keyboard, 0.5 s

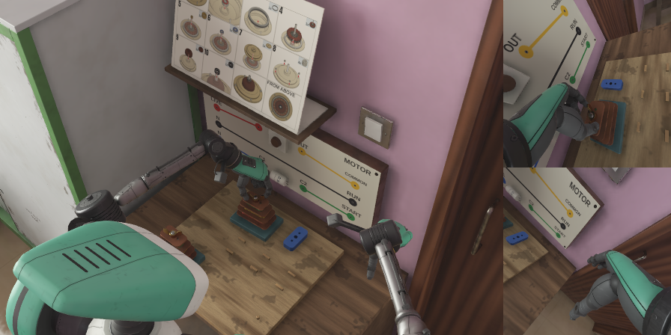R 251 1112 789, 0 100 0, 48 0 88, 96, tips 15 -12 123, 21 106 124, 4 106 125, -13 107 122, -28 104 102. L -31 1247 1094, 0 100 0, -100 0 -4, 23, tips 18 -21 125, 14 -75 126, 6 -43 72, -9 -41 64, -22 -40 58. Base. Camera 1385, -2 72 69, 100 3 0

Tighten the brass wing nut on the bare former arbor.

L> a8 r38 s10 q4 z25 thumb 1 5 0 index 1 -5 -1 middle 0 0 2 ring 0 1 1
